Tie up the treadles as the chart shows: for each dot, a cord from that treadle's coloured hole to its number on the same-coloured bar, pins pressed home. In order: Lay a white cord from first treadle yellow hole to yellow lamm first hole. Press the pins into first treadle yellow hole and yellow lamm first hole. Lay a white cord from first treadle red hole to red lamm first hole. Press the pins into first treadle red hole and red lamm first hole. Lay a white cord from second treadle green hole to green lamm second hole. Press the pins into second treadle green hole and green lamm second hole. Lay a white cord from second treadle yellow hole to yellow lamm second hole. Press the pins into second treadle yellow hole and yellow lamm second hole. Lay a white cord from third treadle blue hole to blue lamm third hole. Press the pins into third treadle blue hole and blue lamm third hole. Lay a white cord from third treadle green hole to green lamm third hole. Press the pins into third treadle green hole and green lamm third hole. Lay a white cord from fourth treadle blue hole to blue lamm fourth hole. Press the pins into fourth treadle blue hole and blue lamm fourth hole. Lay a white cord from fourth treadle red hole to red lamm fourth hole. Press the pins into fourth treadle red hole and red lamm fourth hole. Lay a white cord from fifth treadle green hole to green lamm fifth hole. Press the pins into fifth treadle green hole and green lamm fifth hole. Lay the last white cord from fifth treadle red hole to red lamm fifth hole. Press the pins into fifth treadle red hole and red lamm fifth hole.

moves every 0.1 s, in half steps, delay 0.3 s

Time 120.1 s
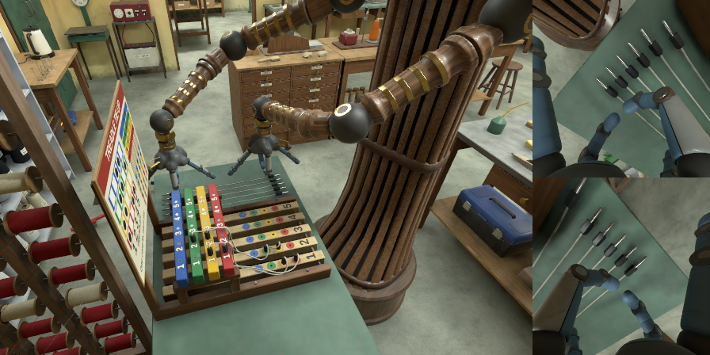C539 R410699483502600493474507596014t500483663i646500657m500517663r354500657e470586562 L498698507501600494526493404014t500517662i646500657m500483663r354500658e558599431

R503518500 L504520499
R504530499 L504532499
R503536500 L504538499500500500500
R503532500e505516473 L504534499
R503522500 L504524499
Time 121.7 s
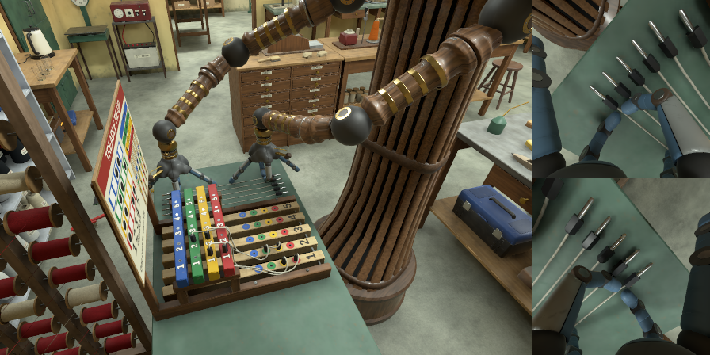C539 R410709483502600493474507596006t500487663i646500657m500513662r354500657e472591557 L498709506502600494526493404007t500513663i646500657m500487662r354500658e560603435

Rt500505500m500495502 Lt500495499m500505501
Rt500506500m500494502 Lt500494500m500506502
Rt500503497i499500501m500495497r501500501 Lt500497497i499500501m500504497
Rt500510492i496500504m500487489r504500504 Lt500491492i494500505m500513490r504500504
Rt500515486i493500506m500479482r507500506 Lt500485487i493500506m500520482r507500506
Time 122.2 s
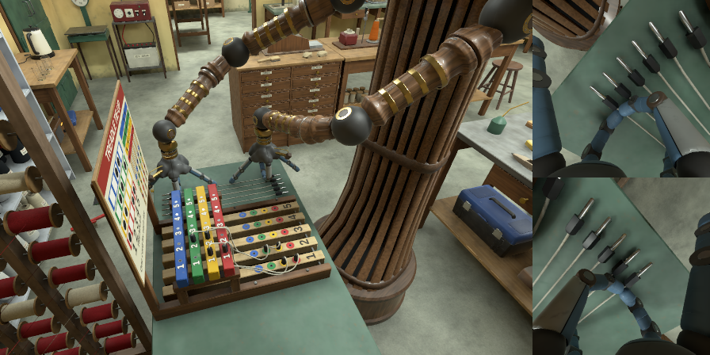C539 R410708483502600493474507596000t500493664i646500657m500509664r354500657e472591557 L498708506501600494526493404000t500508664i646500657m500491664r354500658e560603435

Rt500516486i492500507m500477481r508500507 Lt500484487i492500506m500522482r508500506
R503496500i490500508r510500508 L503496500i492500506m500522482r508500506
R503488500i492500506r509500507 L503490500i492500506r508500506
R506472500500498503500m500478481r509500507 L504476499500498500500i492500505r508500506e492488494
R513456499501494504500t500516486i495500503 L507462499501494501500i492500505r508500505e493484484
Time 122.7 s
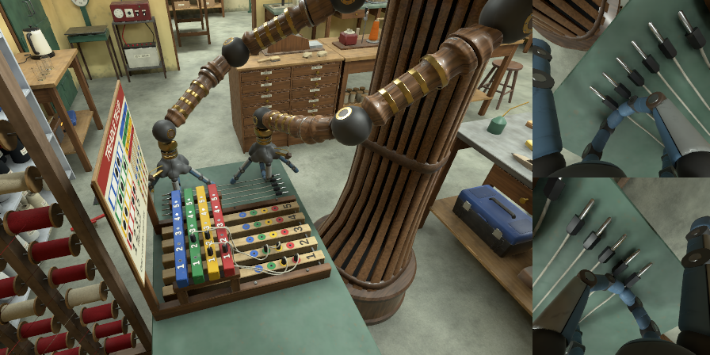C539 R410708483502600493474507596000t500493665i639500664m500507664r360500663e472591557 L498708506502600494526493404000t500507664i640500663m500492664r359500662e560603435

R526438498501488504500r504500502 L511452495501486504500i492500505r508500505
R535424497503482506500r502500501e488460536 L516446490503480506500i492500505r508500505
R543418495503476509500i495500503r502500501e486452538 L516444488504476507500i491500505r508500505
R548414493504470510500i494500503r505500503e486448535 L519444488503472509500i491500504r509500505
R550412494505470509500i494500503r506500503e488446531 L520444486503470509500i493500503
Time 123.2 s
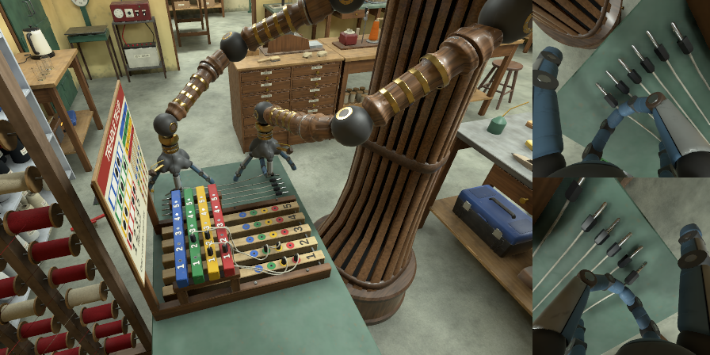C539 R413700482500600494469506595000t500493665i629500671m500507665r370500670e471586563 L499701506500600494532494405000t500507665i628500670m500492664r370500670e560601430

R551414496504470507500i496500502e489448527 L522444488503470509500
R547420497506472506500i495500502r504500502e492452521 L519448488501474507500i498500501r503500501
R540432498504476504500i495500502r505500502e493458513 L516458490503478506500r503500501
R528452495503484503500 L511470495501484504500
R518472496501490501500i496500502r504500502 L509482497500490503500r502500501
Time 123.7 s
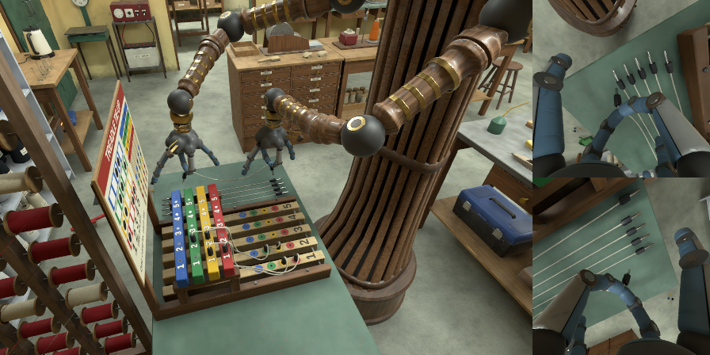C539 R425676481491600496445498583000t500493665i623500674m500507665r377500674e468571575 L503685502492600496556501417000t500507665i617500676m500492664r381500676e564601417

R509486497r504500501 L503492497
R503494500i498500501r503500501 Lr501500500
hold
hold
hold
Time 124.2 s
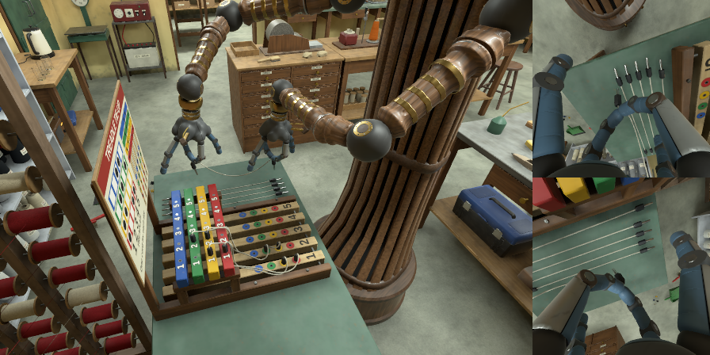C539 R431665481488599497434495575000t500493665i616500677m500507665r383500676e467563579 L506678501489599497566505425000t500507665i616500677m500492664r384500677e566602413

hold
R504498499
R506498497
hold
hold
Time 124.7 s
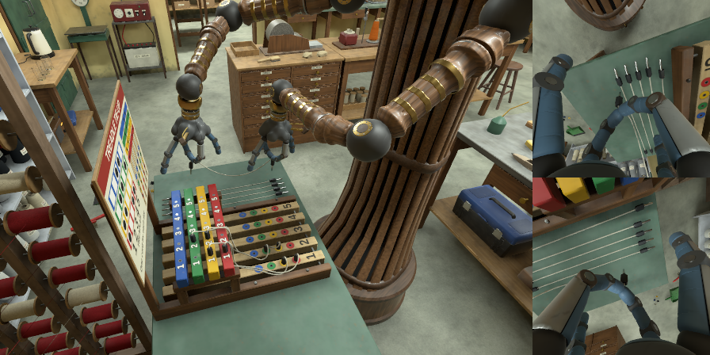C539 R431665481489599497434495575000t500493665i615500677m500507665r385500677e467563579 L506678501489599496566505425000t500507665i616500677m500492664r385500677e566601413

hold
hold
R504492496501498501500 L504496496500498500500
R504486490501496501500 L507492490501496501500
R509474478503492503500 L510486476503492503500
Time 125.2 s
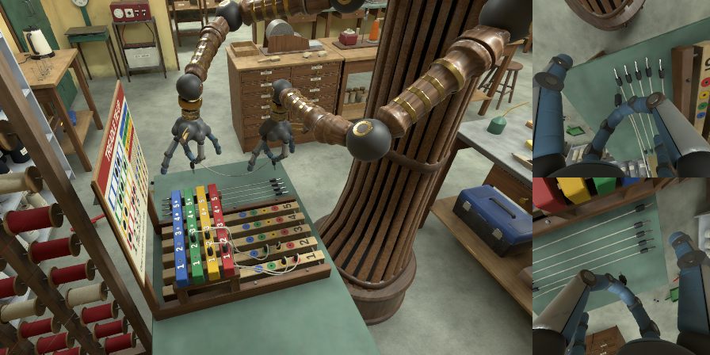C539 R431665480489599497434495575000t500493665i615500677m500507665r385500677e467563578 L506678501489599496566505425000t500507665i616500677m500492664r385500677e566601413

R516462465503488503500 L514480465503488503500
R521448450503482506500e483466459 L517474448504482504500e528502454
R523438437504478507500e479458446 L521468435504476507500e538504442
R524436427507474507500e479462434 L522468424504474507500e548506438
R526442420507472507500e482466426 L523472417506474506500e557508438
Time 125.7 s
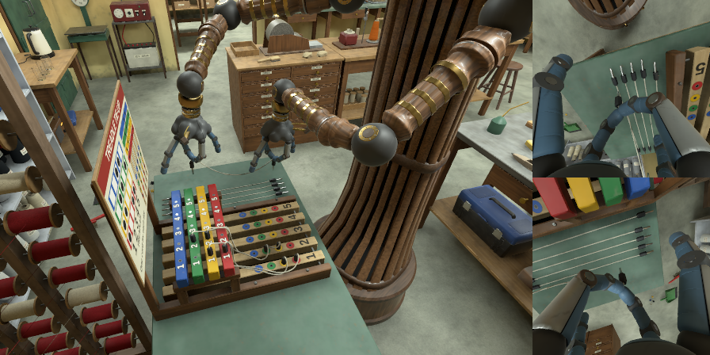C539 R433660476487599498430493571000t500493665i615500677m500507665r385500677e465561575 L507676496488599497570507429000t500507665i616500677m500492664r385500677e569602408

R525452413504472507500e485472418 L521476409504472507500e564510437
R525464407504474507500e489480411 L519482404504472507500e571510438
R522476404505474509500e493488402 L518490400504472507500e576508441
R521484400505472509500e498492397 L520494396504472507500e582508444
R522488396505472509500e504496397 L518496394504474507500e583508448
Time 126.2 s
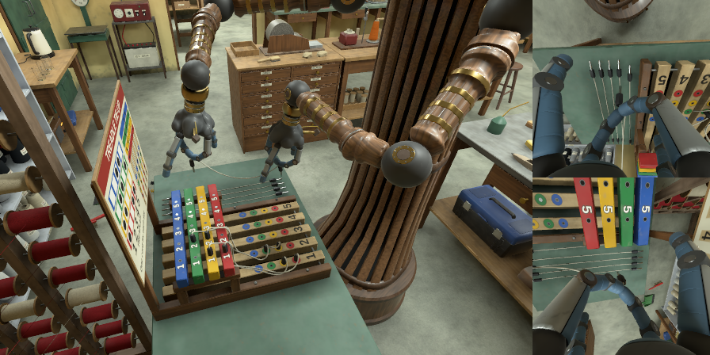C539 R438645455481598498415484551000t500493665i615500677m500507665r385500677e460550557 L512668474481598498585516449000t500507665i616500677m500492664r385500677e585605390

R522490396503472509500e510498397 L518498394504474507500e583506454
R519492401503472509500e514498401 L514500396504472507500e580506462
R515494408505472509500e518500406 L505500401504472507500e571506473
R508498418505472509500e519504416 L489506411504472507500e553508486
R500504431503474509500e520508431 L471512423504472507500e530510496
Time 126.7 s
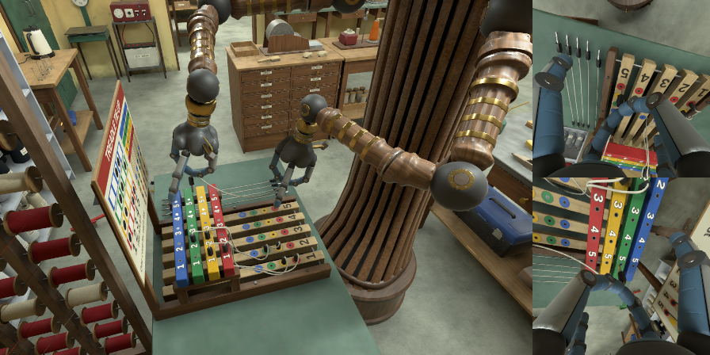C539 R444641427474597498406476526000t500493665i615500677m499507665r385500677e460546530 L516666445474597497593524474000t500507665i616500677m500492664r385500677e609607375

R490512449503474509500e517510448 L449520438504472507500e503512509
R481518463503472509500e514512462 L430524450505472509500e481512518
R475520474503472509500e511514471 L423528463504474507500
R475518480503476509500 L423528468503476509500
R479516487503480506500 L434522477503480509500
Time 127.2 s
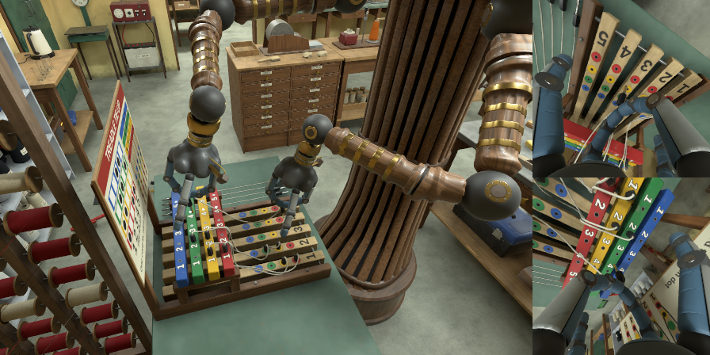C539 R444642405468595495405468499000t500493665i615500677m499507664r385500677e465546509 L510669421469595495595531501000t500507665i616500677m501492664r385500677e621610372

R486512491501486504500 L451516483501486507500
R493506496500490503500 L469508491500492506500
R497502497500494503500 L484502498498496504500
L494500500500498503500
hold
